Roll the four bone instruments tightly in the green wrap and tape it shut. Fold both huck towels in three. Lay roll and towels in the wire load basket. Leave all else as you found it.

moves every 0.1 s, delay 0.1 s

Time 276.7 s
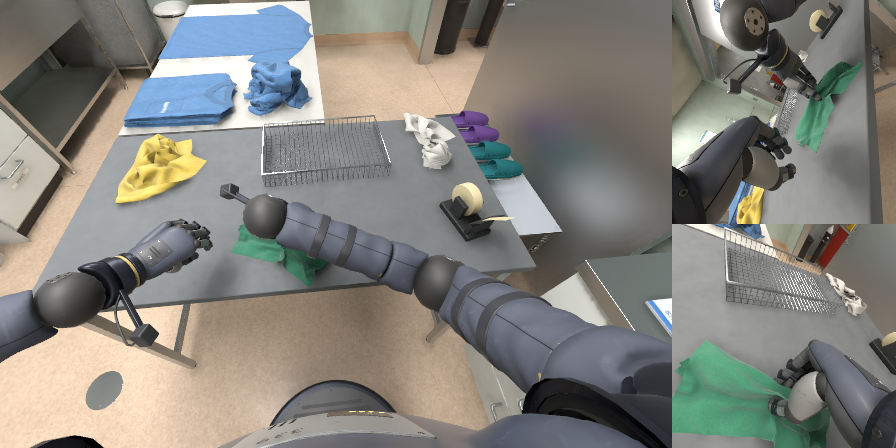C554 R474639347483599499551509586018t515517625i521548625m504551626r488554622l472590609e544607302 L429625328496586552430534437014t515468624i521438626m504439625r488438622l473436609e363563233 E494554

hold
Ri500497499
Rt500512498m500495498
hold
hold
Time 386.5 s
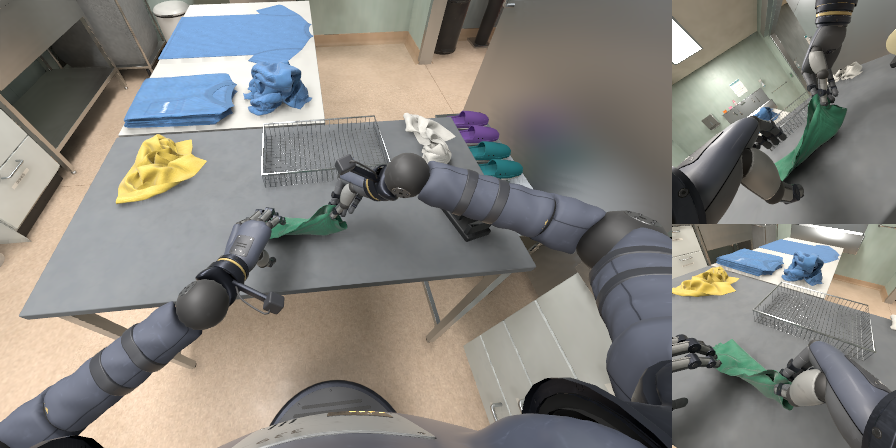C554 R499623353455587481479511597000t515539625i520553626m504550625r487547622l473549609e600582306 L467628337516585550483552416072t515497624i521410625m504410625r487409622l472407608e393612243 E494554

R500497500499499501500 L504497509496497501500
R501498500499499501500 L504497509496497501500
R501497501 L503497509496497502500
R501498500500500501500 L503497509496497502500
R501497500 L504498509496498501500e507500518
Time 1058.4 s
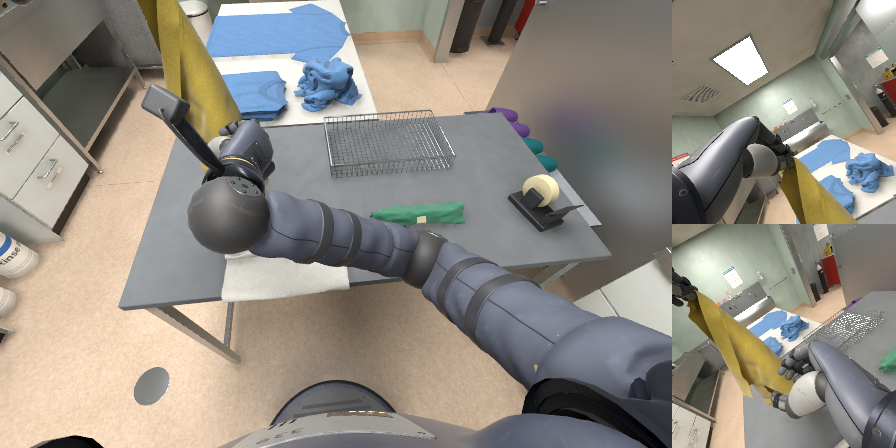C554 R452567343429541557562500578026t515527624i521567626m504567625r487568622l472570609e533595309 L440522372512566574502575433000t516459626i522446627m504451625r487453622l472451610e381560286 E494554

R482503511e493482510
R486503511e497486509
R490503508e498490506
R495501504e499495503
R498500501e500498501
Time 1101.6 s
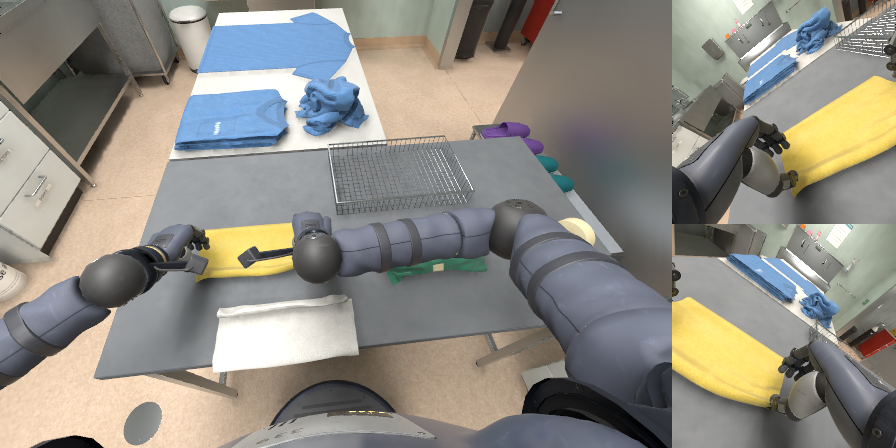C554 R482631336491599514489485598034t515522624i521571625m504572625r487572622l473574609e570588317 L427631329506599515511515402034t515478624i521429625m504429625r487428621l473426609e372587238 E494554

R498499519496500499500e498493504 L500498520496500500500
R498500519496500499500 L500500520496500500500
R498501519496500500500 L499501520496500500500
R498502519496500500500 L498502520496500500500
R498503520496500500500 L497503520496500500500
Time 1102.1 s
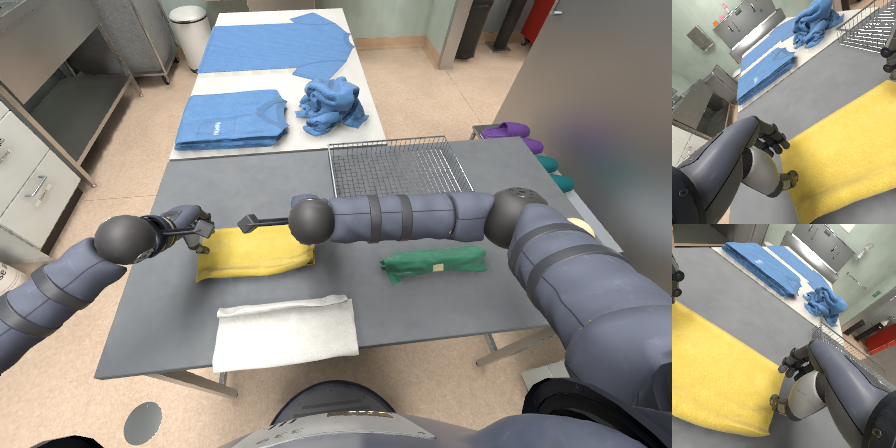C554 R480631348492600504489495599034t515522624i521571625m504572625r487572622l473574609e568584319 L427631341506600506511505401034t515478624i521429625m504429625r487428621l473426609e377592251 E494554

R497504519496500499500 L498504520496500499500
R498505518496500499500 L498505519496500499500
R499506516496500500500 L498506517496500500500
R499509513497500500500 L499508513497500500500
R499512509 L499511509498500500500
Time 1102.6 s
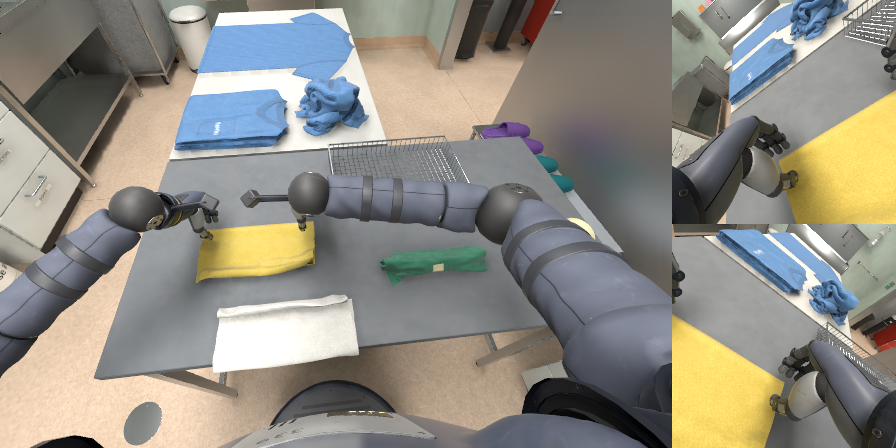C554 R479634357493600496489503599034t515522624i521572625m504572625r487572622l473574609e565583320 L426634351507600498511497401034t515478624i521429625m504429625r487428621l473426609e382595260 E494554

R499514504499500500500e498502499 L499514504
R500514500 L499515501
R500511500 L500513500499500500500
R500509499499500500500 L501508500
L501504500
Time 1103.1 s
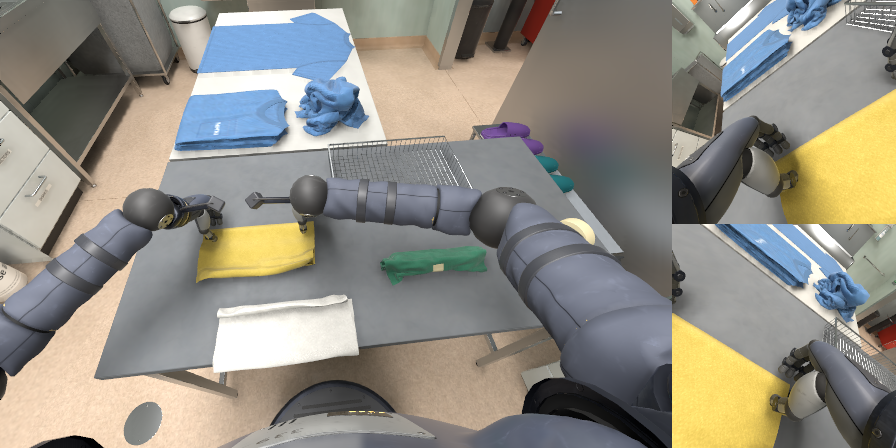C554 R479641359493600494489505599034t515522624i521572625m504572625r487572622l473574609e564585319 L426641353507600496511495401034t515478624i521429625m504429625r487428621l473426609e383597261 E494554

R501501500500500500500
hold
R500500500
hold
R500503499 L499502499
R500506498 L499505498500499500500
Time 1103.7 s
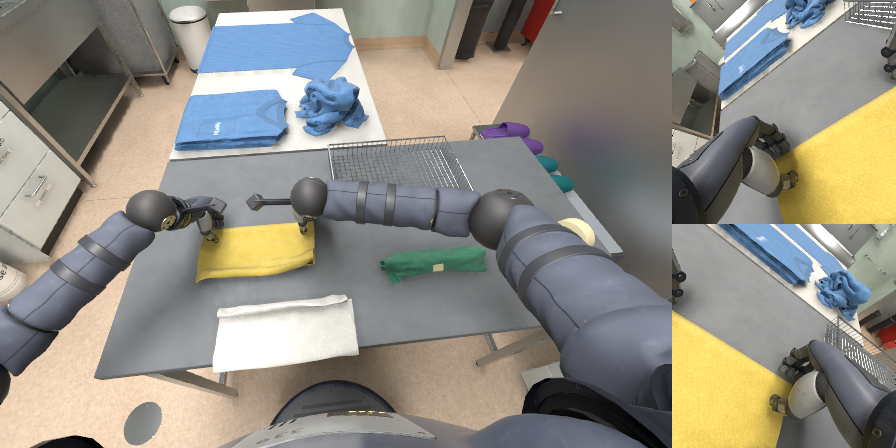C554 R479642359494600494489505599034t515522624i521572625m504572625r487572622l473574609e564586319 L426642353507600496511495401034t515478624i521429625m504429625r487428621l473426609e383597260 E494554

R500506498 L500506498
R500505498 L501505498
L501504499
Rm499500501
Rm499499501
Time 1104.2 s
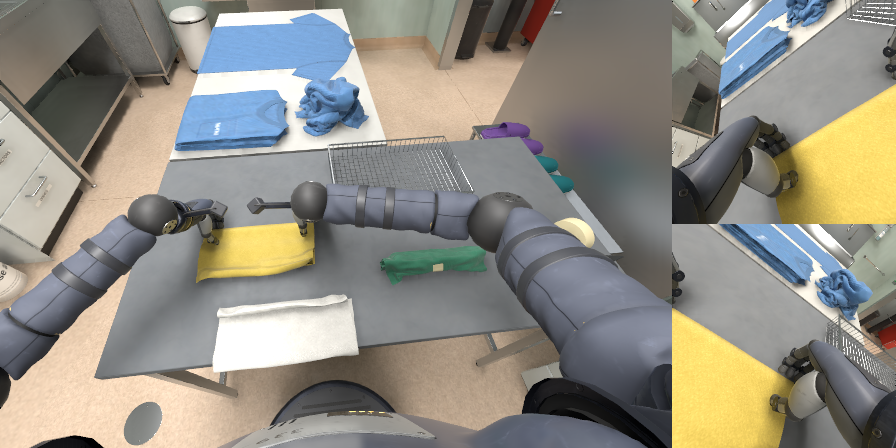C554 R479644359493600495489504599035t515522624i521572625m504572624r487572622l473574609e564587318 L425644352507600496512496401034t515478624i521429625m504429625r487428621l473426609e384598260 E494554

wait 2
Rt500504500i500496500m500497501r500496500l500495500 Lt500496500i500503500m500503501r500504500l500503500
R501503498t500505500i500495500m500496501r500495500 L500503498t500495500i500504500m500504501r500505500l500504500
R501503497500500500500i500495500r500495500l500495500 L501503498500501499500l500504500
R501503497t500504500i500495500m500496500r500495500l500495500 L501503497501501500500t500496500i500504500m500504500r500505500l500505500
R501503497501500500500t500504500i500495500m500496500r500495500 L500503497502500500500t500496500i500504500m500504500r500505500l500505500
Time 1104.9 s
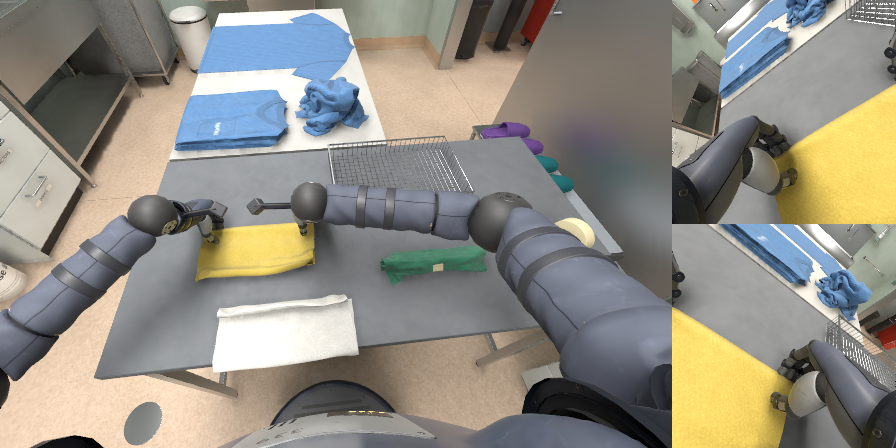C554 R479644358493600496489503599026t515527624i521567625m504568625r487567622l473569609e564587318 L426643352507600497511497401026t515474624i521433625m504433625r487433621l473430609e383598259 E494554

R501503498502500500500t500504500i500495500m500496500r500495500l500496500 L500503498502500500500t500496500i500504500m500504500r500505500l500505500
Rt500504500i500495500m500496501r500495500l500496500 L500502499502500500500t500496500i500504500m500504500r500505500l500506500
R500503500t500504500i500494500m500496500r500495500l500496500 Lt500496500i500504500m500504500r500505500l500506500
R500504500500500500500t500504500i500494500m500495500r500495500l500496500 L500503500t500496500i500504500m500504500r500505500l500506500
Rt500505500i500494500m500495500r500495500l500496500 L500503500t500495500i500504500m500504500r500505500l500506500
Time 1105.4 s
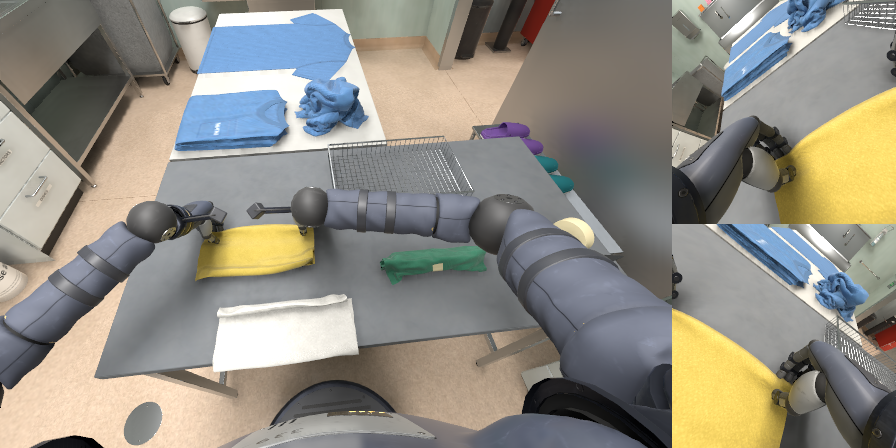C554 R479644357493600498489501599015t515531625i521559626m504562625r487559622l472562609e565587318 L426643351507600501511500401016t515469624i521439625m504439625r487441622l472439610e383598258 E494554

Rt500506500i500493499m500495500r500495500l500496500 Lt500495500i500504500m500505500r500505500l500506500
R501504500t500506500i500492499m500495500r500494500l500496500 L500504500t500494500i500505500m500505500r500505500l500506500
R501504500t500501500i500492499m500495500r500494500l500496500 Lt500494500i500505500m500505500r500505500l500506500
R501504500t500500499i500494499m500495500r500494500l500496500 L499503500t501493499i500505500m500505500r500505500l501506500
R501504500i500495499m500494500l500496500 Lt501492499i500506500m500505500r500505500
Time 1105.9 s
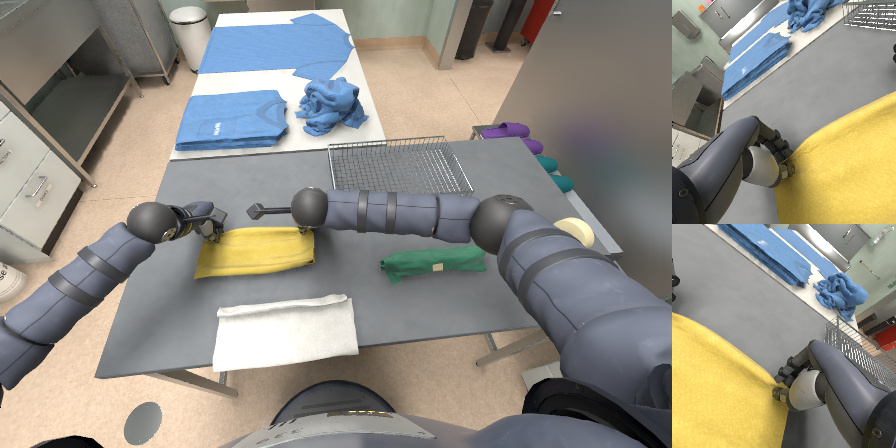C554 R479643357493600498488501599004t515534625i521551626m504555626r487550622l472556609e565587318 L426643351507600501511500401005t514465625i521445626m504445625r487448622l472448610e382598258 E494554

Rm500494500l500496500 L499504500t501492500i500506500m500505500
R501504499m500494500l500495500 Lt501497499i500507498m500506499
Rt500505499m500499499 L500504498t501493498i499504499m500502499
Rt500510498i499496499m501499499 Lt501488496i499506498m500504498
R501504499t501514497i499494498m501499498 Lt502483495i499507498m501505498
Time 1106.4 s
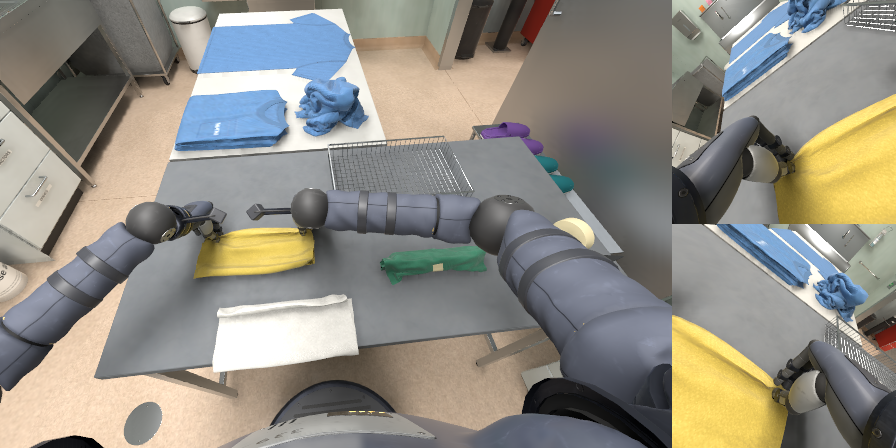C554 R479644357493600498488501599002t515532625i521548625m504550625r487548622l472550609e565587318 L426643351507600501511500401001t514464626i521450626m504448626r487452622l473451610e382598257 E494554

R501505499 Lt502482495
R501505499m500497498 L499504499i499508497
hold
Rm500496498 Lm500506497
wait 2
Rt501519493i499490496m501494497 L499504499t502476491i499513495m501508496
R501504500t503529488i498485493m501491496 Lt504467485i498518492m501511495
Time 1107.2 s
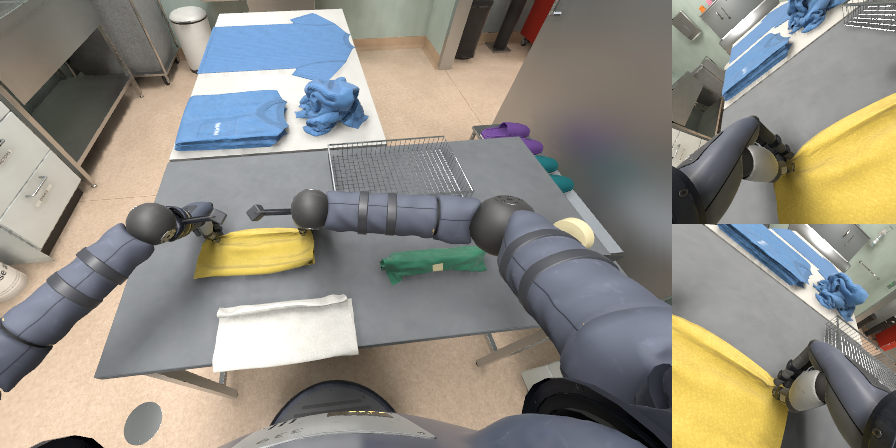C554 R479644356493600498488501599000t516535625i521547625m504552626r487548622l472549609e565588318 L426643351507600501511500401000t515462626i522449626m504447627r487452622l473451610e382598257 E494554

Rt503532485i498483492m501490495 L499503499t504464483i497520491m501512494
hold
Rt503532485m500489495
Rt505526488 Lt504464482
hold
Rt505527487
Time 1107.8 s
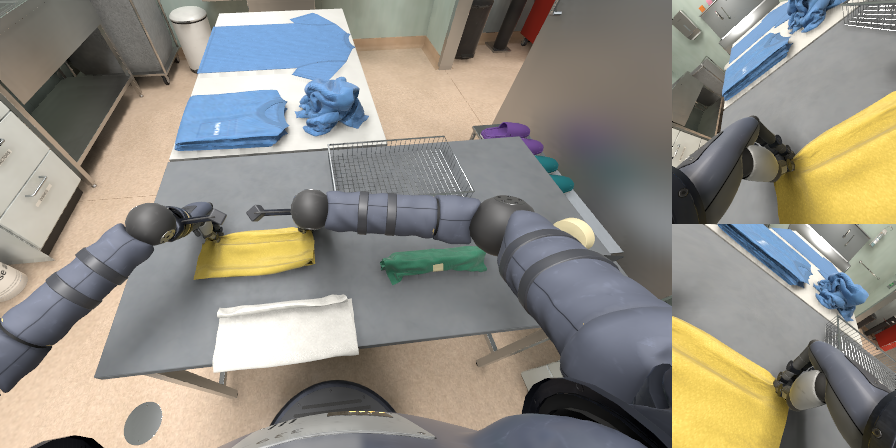C554 R479644356493600498488501599000t513540623i521545624m504549625r487548622l472549609e565588318 L426643350507600501511500401000t515462626i523449626m504447627r487452622l473451610e382598257 E494554

hold
R502501499501500499500 L500501499
R502497498502500500500 L500497498501500500500
R502491497503500500500m501490495 L500492497503500500500
R501486496504500500500t506527487 L500486495504500501500
R501483494505500500500 L501482494504500501500
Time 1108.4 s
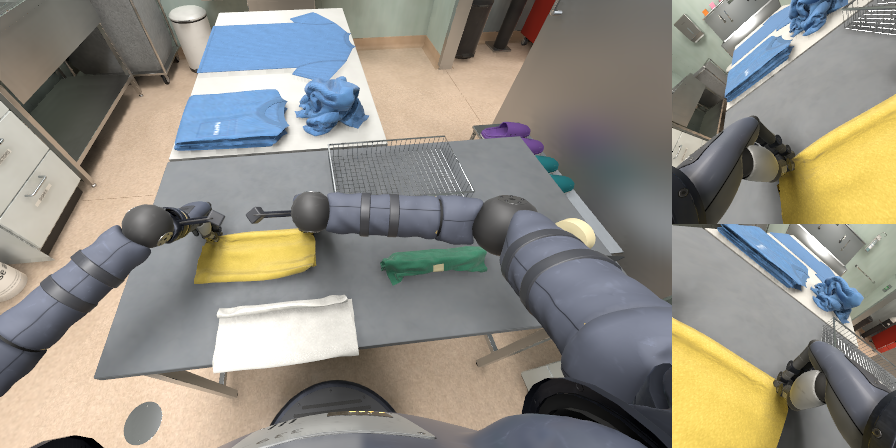C554 R480640355493600502488497599000t512542623i521545624m502550626r487548622l472549609e566587317 L426640349507600504511504401000t516461625i523449626m504447627r487452622l473451610e381597254 E494554

R501482494505500501500 L500482494505500501500
R501482495505500501500 L500483495505500501500
R501483496505500500500 L501484495505500500500
R501484495505500500500e501493504 L501484496504500500500
R501485495504501500500 L500485496504500501500
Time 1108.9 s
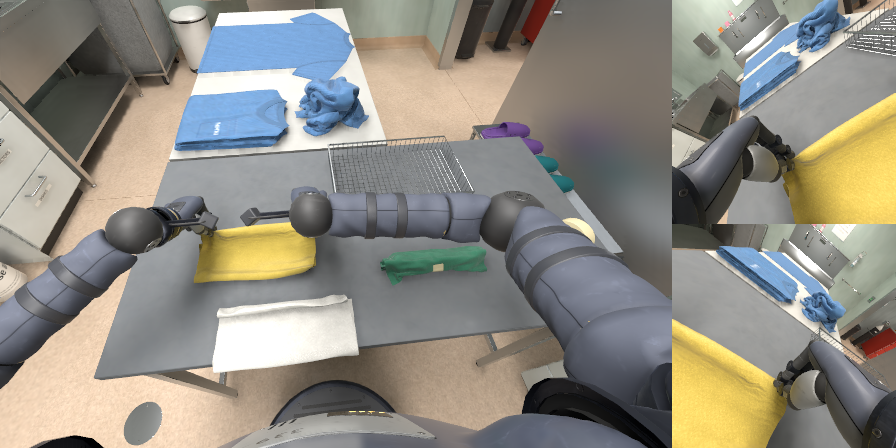C554 R480632353492599511488488599000t512542623i521545624m502549626r487547622l472549609e568586318 L426631347506599513511512401000t516461625i523449626m504448627r487452622l473451610e378595251 E494554

R501487496503500500500 L500487496503500501500
R500490497503500500500 L500491497502500500500
R501494498 L500495498502500500500
hold
L500499500
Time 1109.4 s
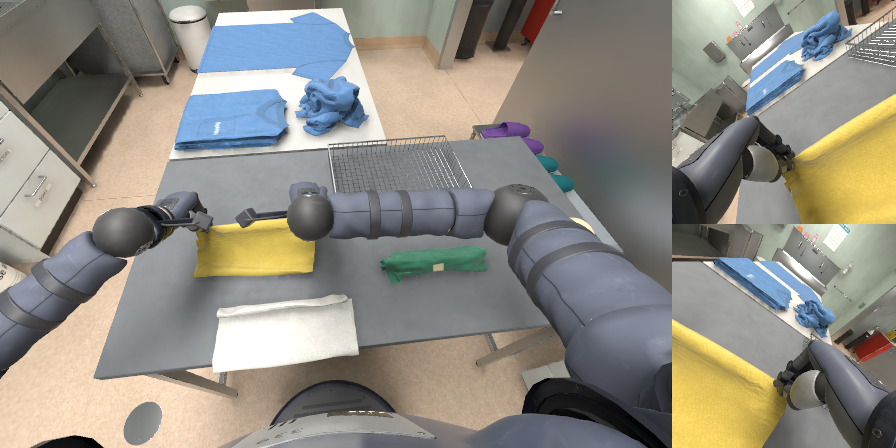C554 R480626351492598516489483598000t512542622i521545624m502550626r487547622l472549609e568583319 L426626345505598517511517402000t515461625i523449626m504448627r487452622l473451610e377593249 E494554

hold
hold
hold
R499502502498500501500 L500502502498500500500
R498505505496499501500 L500504504496500500500
R499509507494499500500 L500508506495500499500
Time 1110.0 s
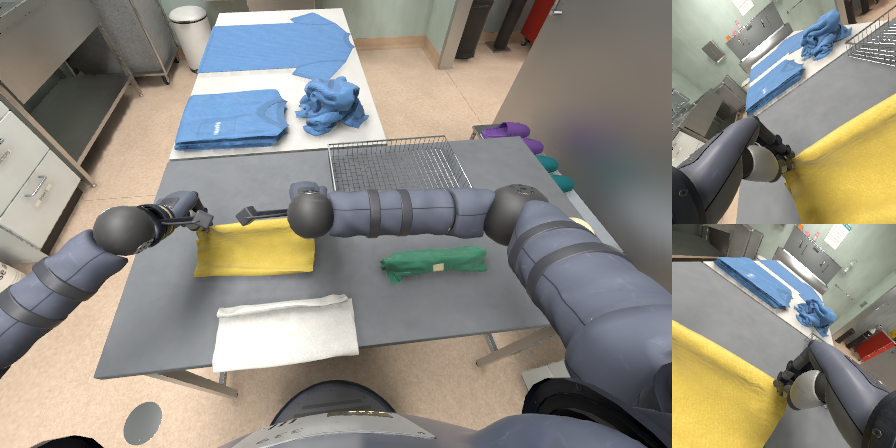C554 R480626352491599514489485598000t512542622i521545624m502550626r487547622l472549609e568583319 L426626346505599516511515402000t516461625i523449626m504448627r487452622l473451610e377593250 E494554

R500512508493500499500 L500512508493500499500
R499513507493500499500 L499514508492500499500
R499513507492500499500 L499513507492500499500
R499512507492500499500 L499512506492500499500
R499511506492500499500 L500511506492500499500
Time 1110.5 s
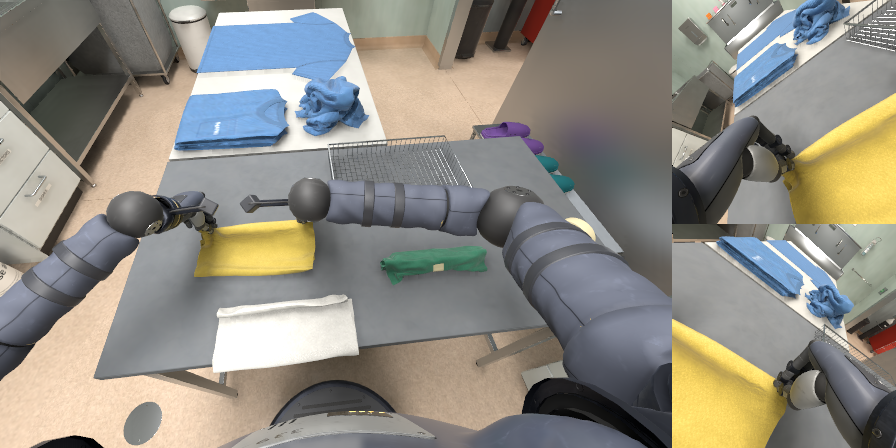C554 R479634356493600499488500599000t512542622i521545624m502549626r487547622l472549609e566584319 L426634349507600501511500401000t515461625i523449626m504448627r487452622l473451610e381595258 E494554

R500511505492500499500 L500511505492500499500
R500510504492500500500 L500510504493500499500
R500509504493500500500e496498501 L499509503493500500500
R500507503494500500500 L500507503494500500500
R499505502496500499500 L500506503495500500500
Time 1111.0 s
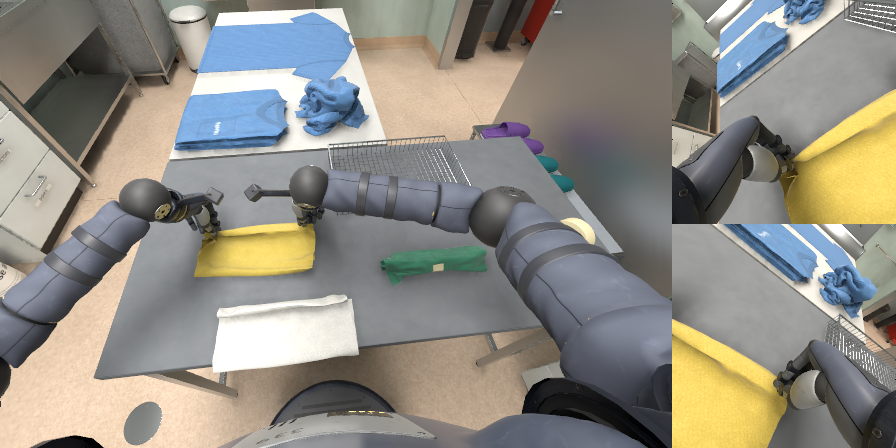C554 R479639357494599485488514598000t512542622i521545624m502549626r487547622l472549609e564584319 L426639351508599487511486402000t515461625i523449626m504448627r487452622l473451610e384596264 E494554

R500504501497500499500 L500504502496500499500
R500502501498500500500
hold
L500500500
hold
hold
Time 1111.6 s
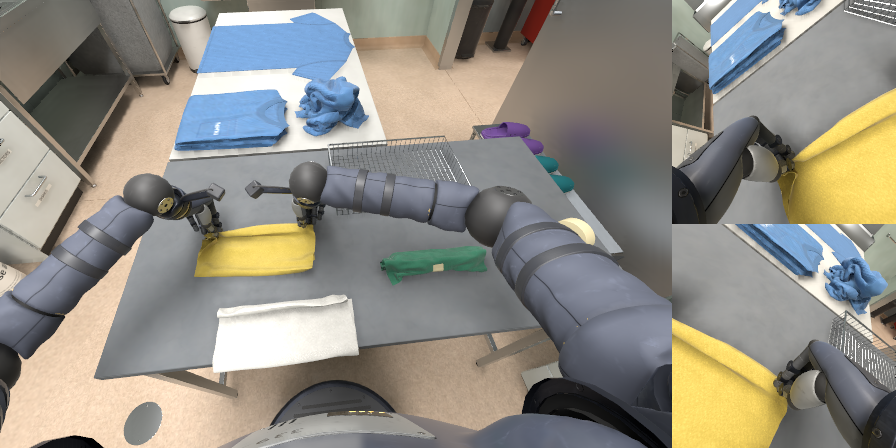C554 R479640358494598482488517598000t512542622i521545624m502549626r487547622l472549609e563584319 L426640352509598483511482402000t515461625i523449626m504448627r487452622l473451610e385596265 E494554

hold
L499500500
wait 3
Rt506522490i498488494m503492496r500501500l500502501 Lt503469486i496517493m501509495r500499500l499498500
R501499501500500499500t504507497i500502500m502502498r500508500l498508501 L500499500500500501500t501486493i498504497m500499497r500492501l499493500
R501498502t503490501i501518503m501512500r499518500l499517501 Lt500506498i499489499m500490498r499484501l499482500
R500497502t502482502i500519502m501515500r500515500l500518500 L500498502t499514499i498485500m500486499r500482501l499480500
R499497503t502481502i500515501m501514500r501508499l501511499 L500496503t500518500i499482500m500486500r501489499l500487500
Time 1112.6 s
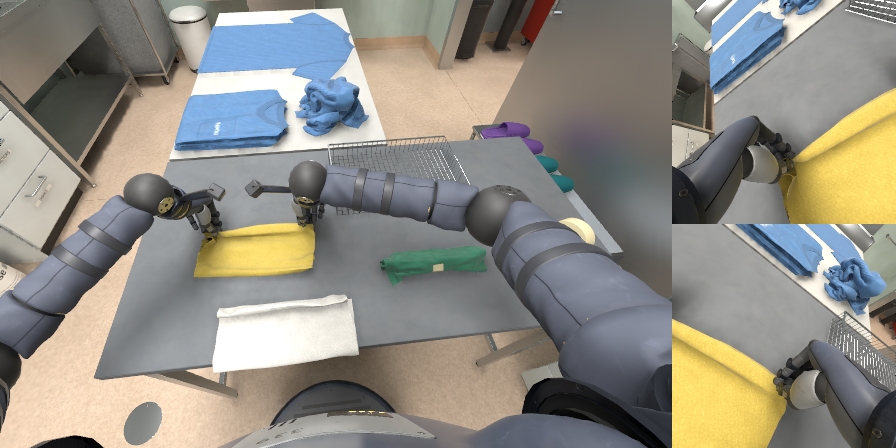C554 R479640358495598482489517598001t514539622i522555626m503556625r487559622l471561610e563584320 L426640352508598483511482402003t515461623i522444625m504442625r487442623l472440610e385596266 E494554

R499495503t500489501i499509499m501509500r501507500l501507499 L500495503t500512501i498489500m500492500r501493499l501493499
R500493503501500500500t500497500l501503500 L500493503501500500500t500504500i499496499
R500490502502500500500 L500490503502500500500i499501500
R500488501503500501500l501501500 L500487501504500500500t500499500i500501500m500501500r500499500
R500486498504500501500 L500486498505500500500
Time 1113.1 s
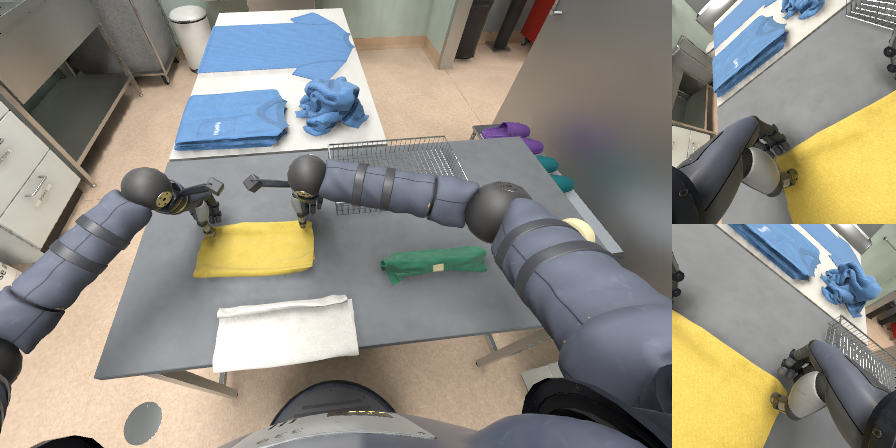C554 R479636360495599484489515598028t515525624i521568625m504568625r488569622l472571610e563582320 L425636353508599485511484402029t515476624i521431625m504431625r487432622l472429609e385595266 E494554

R501485492506500500500 L501485492505500501500
R502485486507500500500 L502485486506500501500
R502488479508500501500e510498500 L502488479508500501500
R503492472509500501500 L503492472509500501500e483492471
R504496467509500501500 L504496467509500501500
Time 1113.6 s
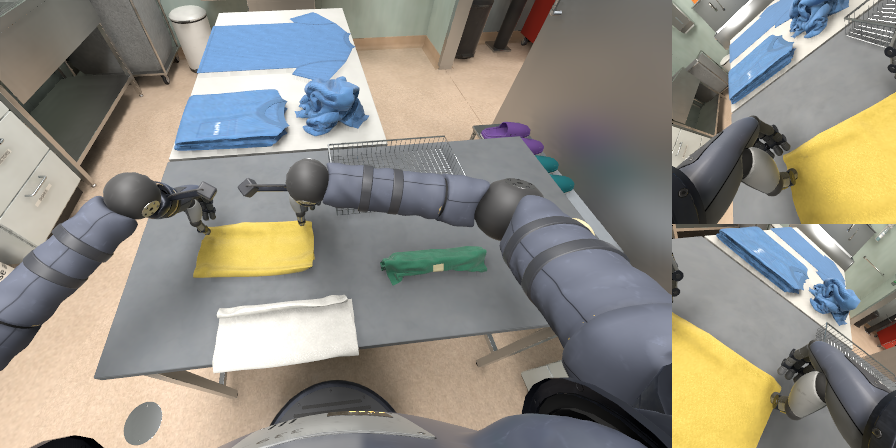C554 R480629355494600495489504599028t515525624i521568625m504568625r488569622l473571609e566581320 L426629348507600496512496401028t515475624i521432625m504432625r487431622l472429609e380594259 E494554

R504499465508500501500 L504499465509500501500
R504501467508500501500 L504501467508500500500
R503503470507500501500 L504502470507501500500
R502504476505500500500 L503504475505501501500
R502504481504500500500e498505498 L502504481504500501500
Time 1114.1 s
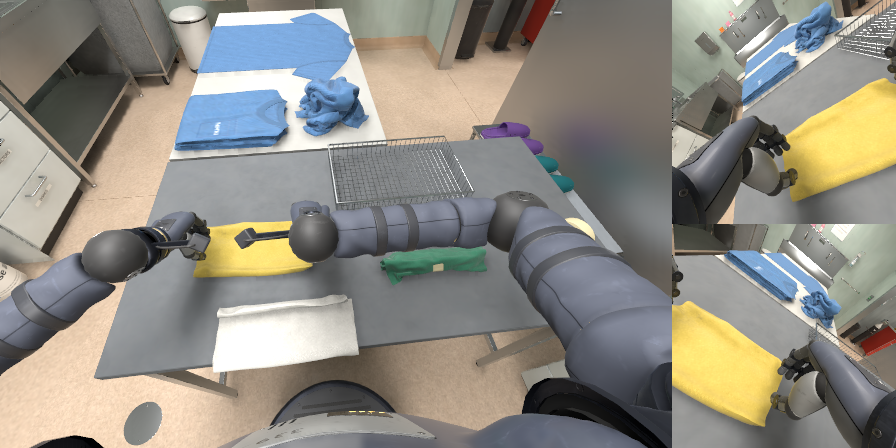C554 R482629337491599512489487599028t515525624i521568625m504568625r488569622l473571609e569587317 L428629330505599513511513401028t515475624i521432625m504432625r487431622l472429609e372587239 E494554

R501503489 L501503490
hold
hold
hold
R499501500t500495500i500505500m500505500r500505500l500504500 L501502501t500505500i500495500m500494500r500495500l500495500
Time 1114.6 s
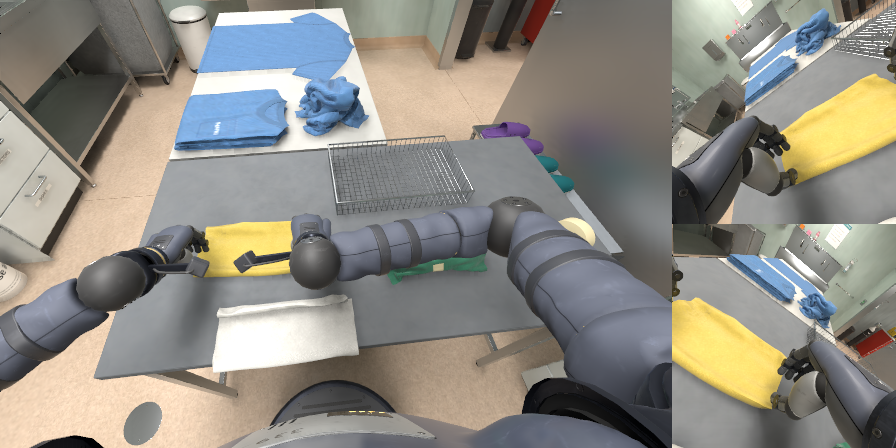C554 R482630333492599515489485598028t515525624i521568625m504568625r488569622l473571609e569588317 L428630326505599516511515402028t515475624i521432625m504432625r487431622l472429609e371586237 E494554

R499504499499500500500t500488500i500513500m500513500r500512500l500510500 L500504501499500499500t500512500i500488500m500487500r500488500l501490500
R498507498497500500500r500512500 L500507501497500499500r500488500
R498508498496500500500l500508500 L500508502496500500500l500494500
R498508498496500499500m500502500 L500509502496500500500i500497500l499496500
R499509498497500499500 L500509502497500499500
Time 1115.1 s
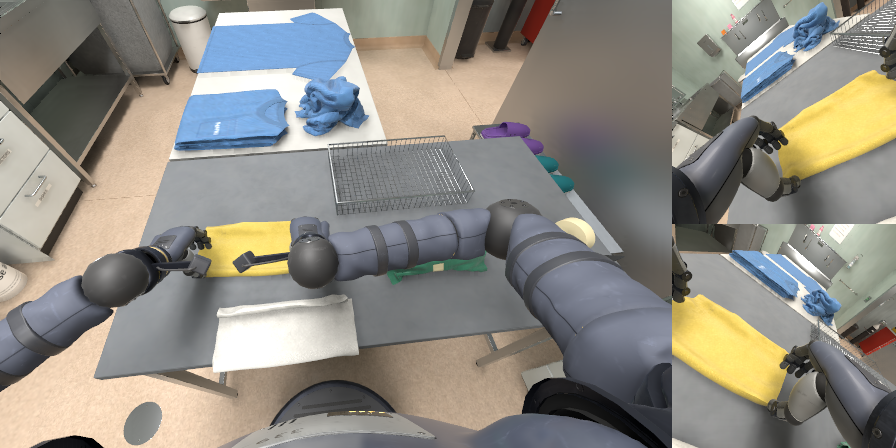C554 R481633332492599510489489599052t515514624i521581625m504581625r487581622l473582609e568589316 L429633327505599512511511401052t515486624i521420625m504419625r487419622l473419609e372588238 E494554

R499509499497500500500 L500509501498500499500
R499510500 L500510500498500500500
R500510500498500500500 L500510500498500500500
R500510500 L500510500498500500500
R500509500499500500500 L501509500498500500500
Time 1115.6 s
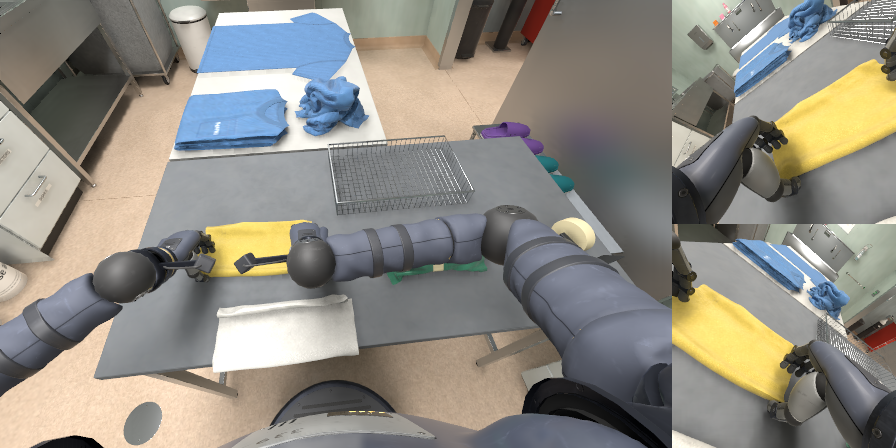C554 R481638331492600506489494599053t515513624i521581625m504581625r487582622l472583609e568591315 L428638327506600507511507401053t515487624i521419625m504419625r487419622l472417609e374590239 E494554

R500509500498500500500 L500508500
R500507500 L500506500499500500500
R500504500e500498501 L500505500
R501502500
hold
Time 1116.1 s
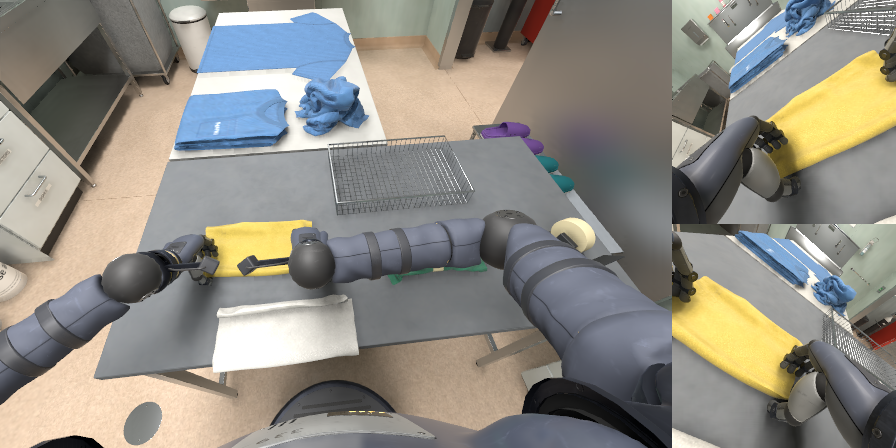C554 R481642331492600504489495599053t515513624i521581625m504581625r487582622l472583609e568592314 L428642327506600505511504401053t515487624i521419625m504419625r487419622l472417609e374592239 E494554

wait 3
R500500500
R500501500500500499500 L500501500
R499502500 L500502500
L501503500
R500501499 L501503500
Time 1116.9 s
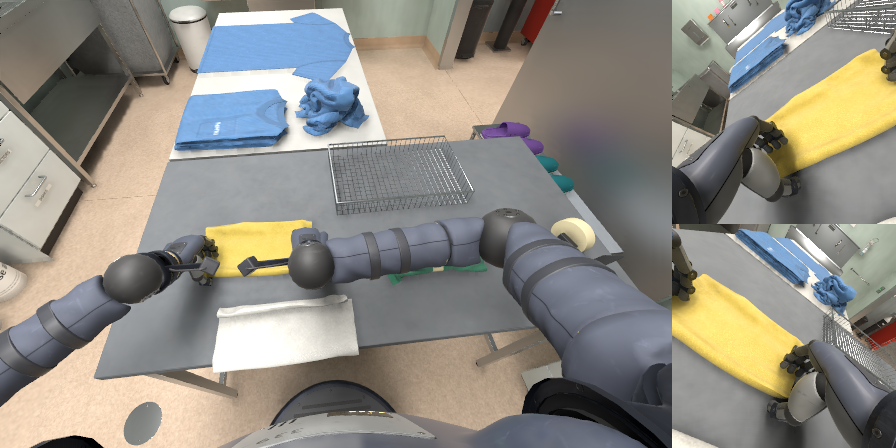C554 R481642331493600504489496599053t515513624i521581625m504581625r487582622l472583609e567592314 L428643327506600505511505401053t515487624i521419625m504419625r487419622l472417609e375592239 E494554

R500502499 L500502500
R500502500 L500503500
R500503500 L500504500
R500503500
L500504500m500500501
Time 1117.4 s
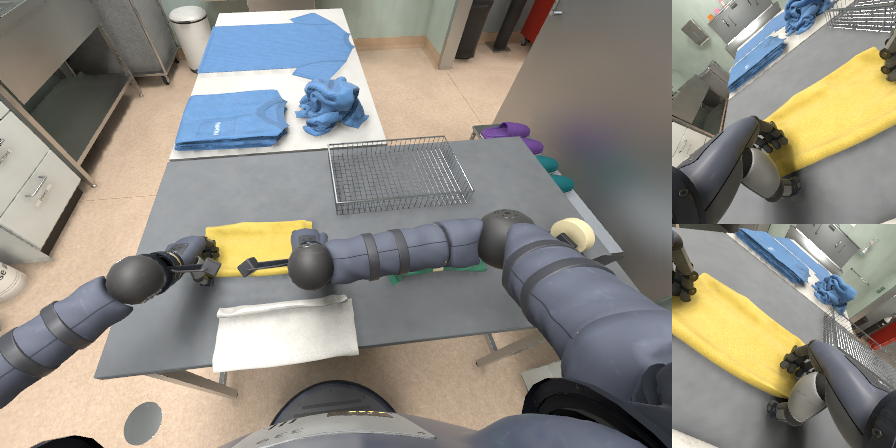C554 R480643332493600504489495599053t515513624i521581625m504581625r487582622l472583609e567592314 L428643328506600505511505401053t515487624i521419625m504419625r487419622l472417609e375593239 E494554

R500503500 Lt500500501
hold
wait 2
R500502500498500500500t500506500i500495500m500495500r500495500l500496500 Lt500495500i500505500m500505500r500505500l500506500
R500502500497500500500 L500504499499499500500
R500503500497500500500i500495500r500495500l500496500 Li500505500m500505500r500505500l500506500
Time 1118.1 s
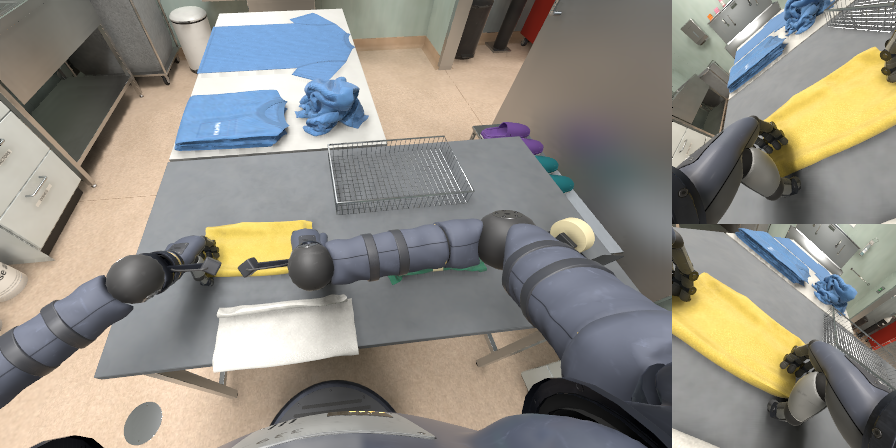C554 R480643332493600503489496599048t515516624i521578625m504580625r488579622l472581609e567593315 L428643328506600505511504401050t515487625i521421625m504421625r487421622l472420609e375593240 E494554

Rt500504500i500495500m500496500r500495500l500496500 L500503500499500499500t500495500i500505500m500505500r500505500l500506500
R500503500498500500500i500495500m500496501r500495500l500496500 L500503500498500499500t500495500i500505500m500505500r500505500l500506500
Rt500503500i500495500r500495500l500496500 Lt500495500i500505500m500505500r500505500l500506500
R500503500498500500500t500503500i500495500m500496501r500495500l500496500 Lt500495499i500504500m500504500r500505500l501506500
Rt500503500i500495500m500496501r500495500l500496500 Lt500495499i500504500m500504500r500505500l501505500
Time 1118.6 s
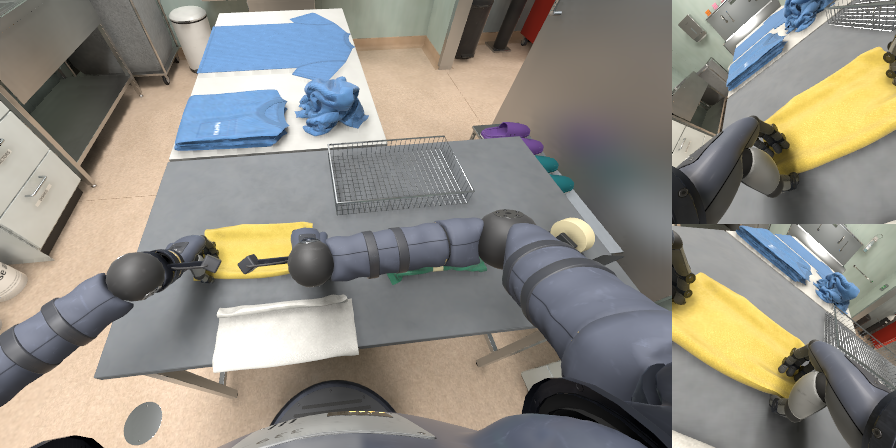C554 R480643332493600501489498599035t515522624i521570625m504574625r488571622l472574609e568592314 L429643328507600504512503401035t515479625i521430625m504429625r487429622l472430609e375593240 E494554

Rt500503500i500495500m500496500r500494500l500496500 Lt500495500i500505500m500504501r500505500l500505500
Rt500503500i500495500m500496500r500494500l500495500 Lm500504501r500505500l500505500
Rt500503500i500495500m500496501r500494500l500495500 Lt500497500i500505500m500504501r500505500l500505500
R500504499t500504500i500495500r500494500l500495500 Lt500495500i500505500m500504500r500506500l500505500
Rt500504500i500495500m500497501r500494500l500494500 Lt500495500i500505500m500504500r500506500l500505500
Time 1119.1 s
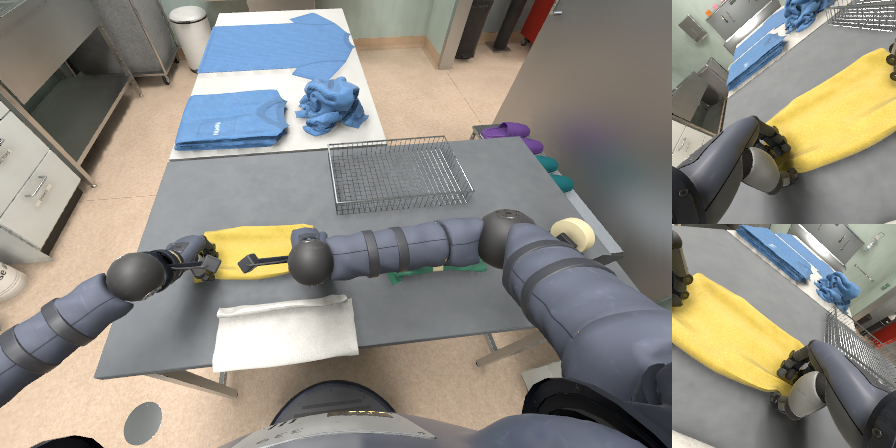C554 R480643332493600501489498599024t515526624i521563626m504567624r488562622l472567609e567592314 L429643328507600504512503401023t515473624i521436625m504435625r487436622l472438609e375593240 E494554

Rt500504500i500494500m500497501r500494500l500494500 Lt500495500i500505500m500504500r500506500l500505500
Rt500504500i500494500m500497501r500494500l500494500 Lt500495500i500505500m500503501r500506500l500505500
Rt500504500i500494500m500497501r500494500l500494500 L500502500t500494500i500506500m500503501r500506500l500505500
Rt499505500i500493499m500497501r500494499l500494500 Lt500494500i500506500m500504501r500506500l500505500
Rt500505500i500493499m500497501r500494499l501494500 L500503499t500494500i500506500m500504501r500506499l500505500
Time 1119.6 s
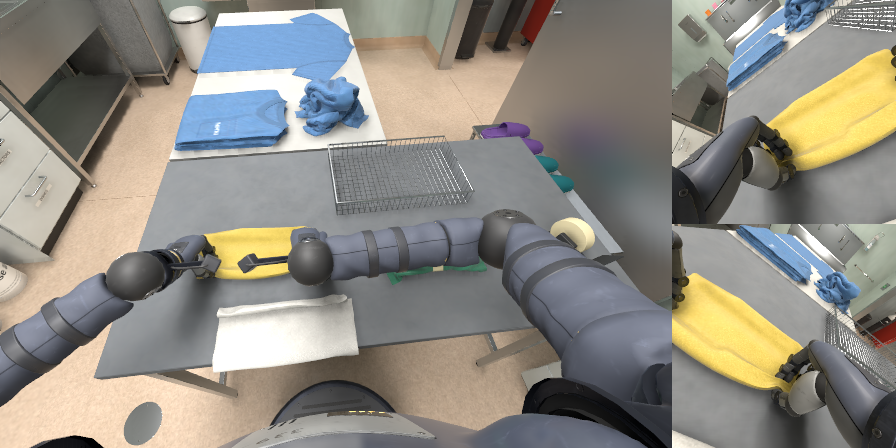C554 R480643332493600501489498599013t515531624i521556626m505561624r487553622l472558610e567592315 L429643328507600503512503401010t515467625i521443626m504440625r487445622l472446609e375593240 E494554

Rt500505500i500493499m499497501r500494500l501494500 Lt500493499i500507499m500505500r500506499l500505500
R501504499t500506500i500494499m499497501l500494500 Lt500493499i500507499m500505500r500506500
Rt500506500i500494499m500497501l500495500 L500503499t499493500i500507499m500505500
Rt500508500m500496501 Lt499498499m500505500
Rt500506499i499497499m500500501r500500499l500499499 Li500503499m500506500
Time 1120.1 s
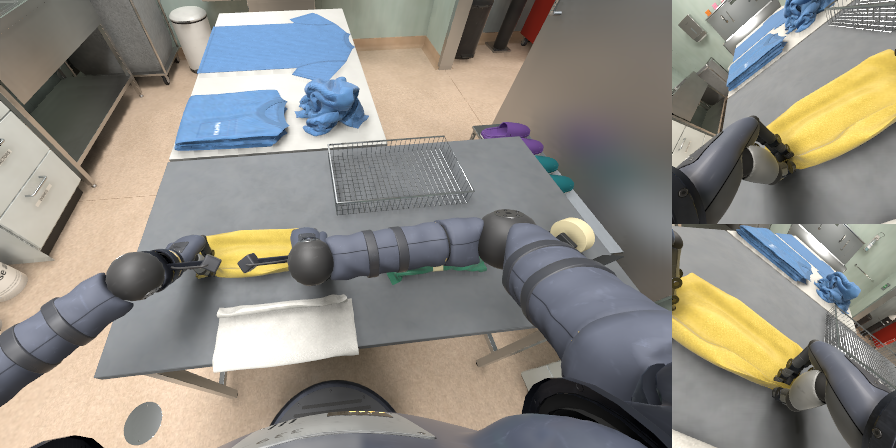C554 R480643332493600501489498599005t515533626i522550626m504557625r487548622l472550610e568592315 L429643328507600504512503401002t516464626i522448626m504446626r487452622l472451609e375593240 E494554

Rt501512497i499494498m500498500r500499499l500499499 L499503499m500506499
Rt501517495i499491497m500496499 Lt500494498m500501499
R501504499t501518495 Lt500489498i499504499m500500499
L500502500t500484496i499506498m500501499
Lm500502499
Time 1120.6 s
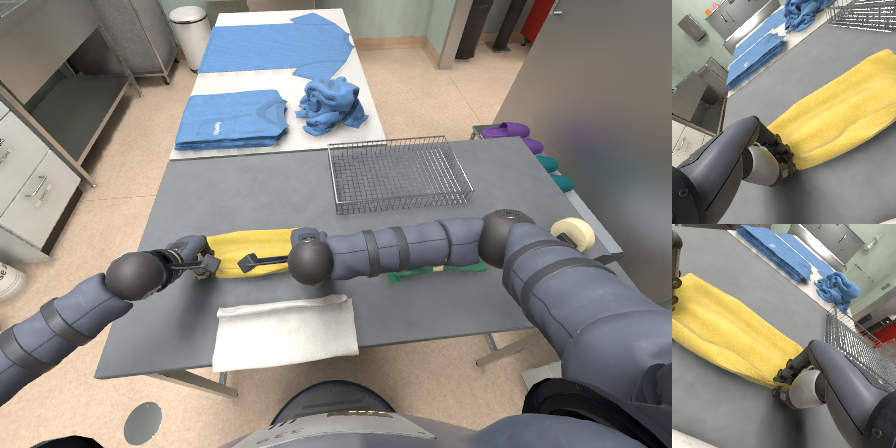C554 R480643332493600501488498599003t515535626i522551626m504556625r487547621l472549609e568592315 L429643328507600503512502401001t516464625i521449626m504448625r487453622l472451609e375593240 E494554

Lt500485495i499507497
Li499508497
R501505500
Lm500503499
L499503500
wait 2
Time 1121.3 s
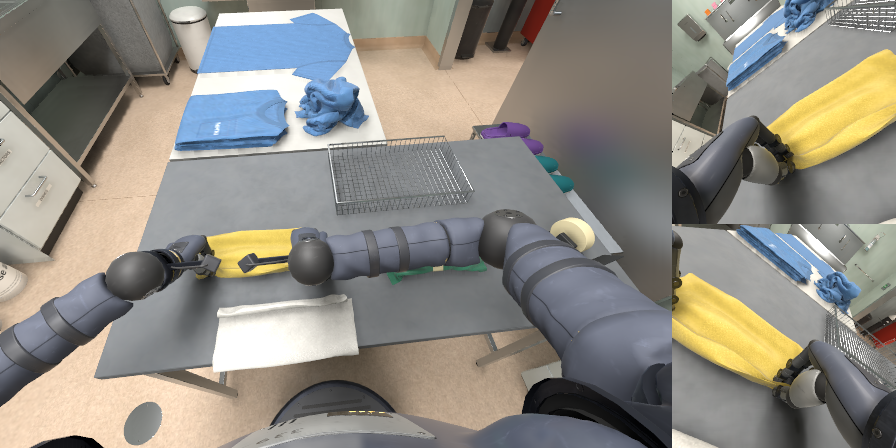C554 R480643332493600501488498599003t515535626i522551626m504555625r487547621l472549609e568592315 L429643328507600503512502401000t515463625i521448626m504449625r487453622l472451609e375593240 E494554

hold
Rt502524491i497486494m500495498 Lt502478492i499512495m500505498
Rt503534485i497481492m501492497 Lt503468486i498517492m501508496
Rt504536483i497479490m501492496 Lt504465484i498519492
Rt505536483
Lm500508496
Lt503464483i497519491m500509496
Rm500492497
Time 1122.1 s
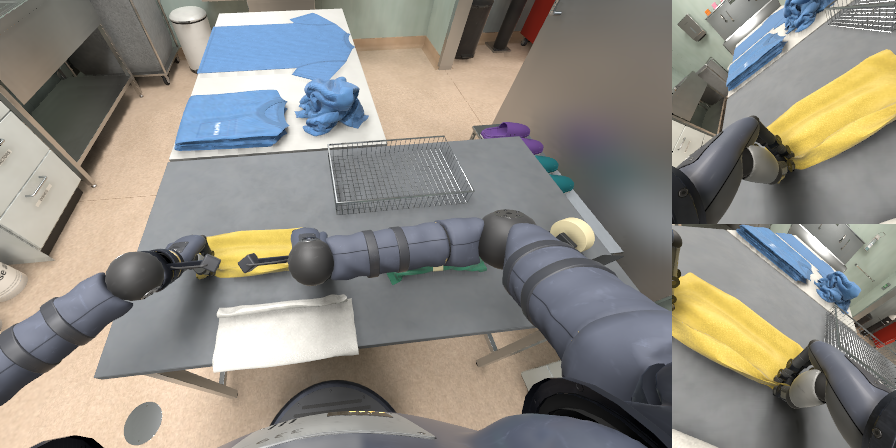C554 R480643332493600501489498599001t515536626i522551626m504555624r487547621l472549609e568592315 L429643328507600503512502401000t515463625i522449626m504449625r487453622l472451609e375593240 E494554

hold
hold
R500499500500500500500 L499499499
R501494500501500500500 L499494499500501501500
R501488501502500500500 L499487501501501501500
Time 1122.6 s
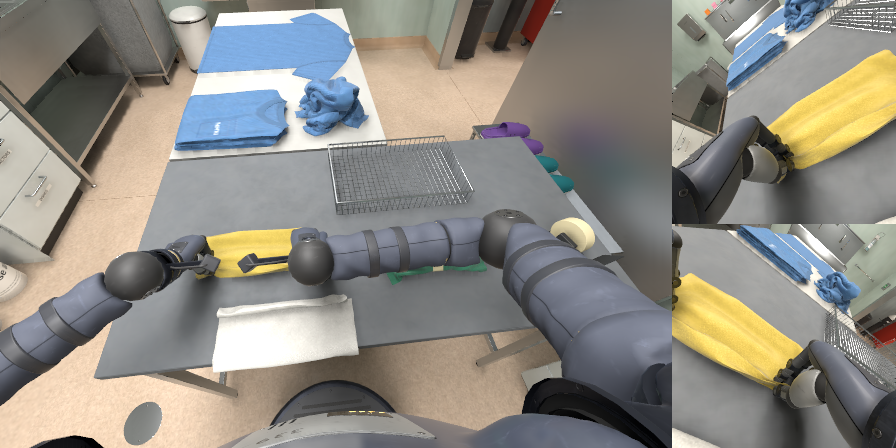C554 R481642331493600501488498599001t515536626i522551626m504554625r487547621l472549609e568592314 L429642327507600503511502401000t515462625i521448626m504449625r487453622l472451609e375592240 E494554

R500483502503500500500 L499483502502500501500
R500481503503500500500 L500481503503500500500
R500481504503500500500 L500481504503500500500
R500483504503500500500 L499483504503500500500
R499485504503500500500e499492505 L500486504503500500500
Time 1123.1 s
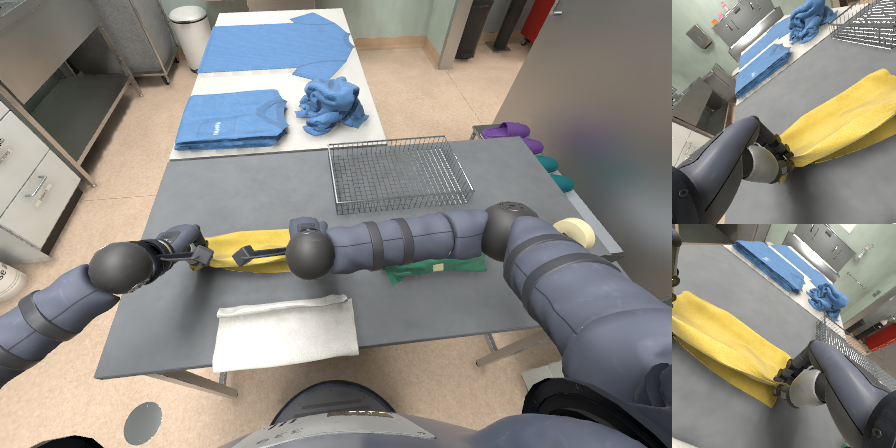C554 R481633333493600507488492599001t515537625i522551626m504554625r487547621l472549609e568589316 L428632329506599508511507401000t515462625i521448626m504449626r487453622l472451609e373589241 E494554

R499488503e499492505 L500489503
R500492501501500500500 L500492502501500501500
R500496501 L500495501501500501500
hold
hold
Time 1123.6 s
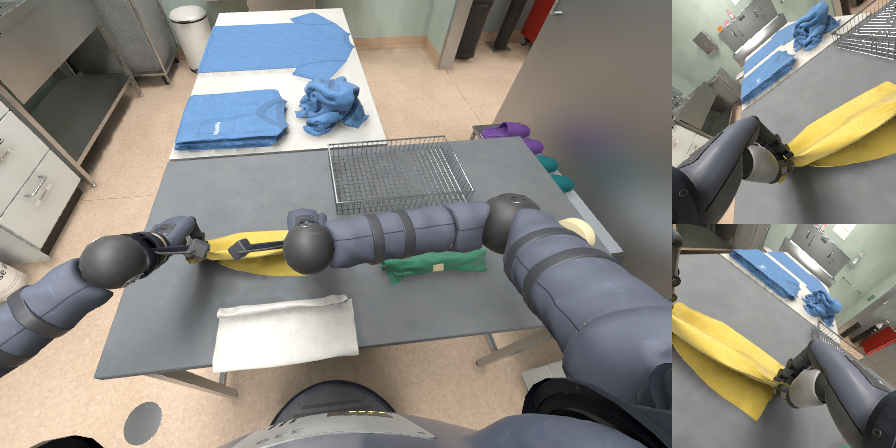C554 R480629334493599509488490599001t515537625i522551626m504554625r487547621l472549609e567587318 L428629330505599510511510401000t515462625i521448626m504449626r487453622l472451609e373589242 E494554

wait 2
L500504498501500499500
L501508496502500499500
L501514494502500500500
L501518494
L501519494501500500500
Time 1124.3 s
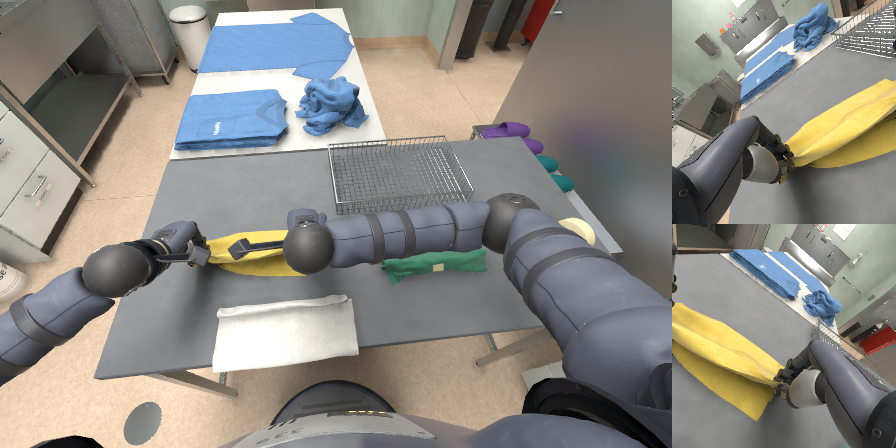C554 R480629334493599509488490599001t515537625i522551626m504554625r487547621l472549609e567587318 L429633328506599512511512401000t515462625i521448626m504449626r487453622l472451609e373590238 E494554

L501517494502500500500
L501513495
L500509497
hold
L500502500
